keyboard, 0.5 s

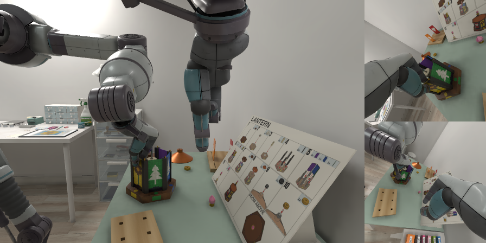R 38 87 329, 1 100 0, 19 0 98, 3, tips 22 41 153, 24 75 155, 9 54 93. L -135 239 604, -24 92 30, -50 15 -85, 0, tips 21 -43 153, 25 -65 155, 9 -56 79. Base. Camera 371, 0 18 98, 100 -2 0

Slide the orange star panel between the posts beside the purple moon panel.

L> z7 thumb 0 6 -1 index -2 -10 -1 middle 0 3 9
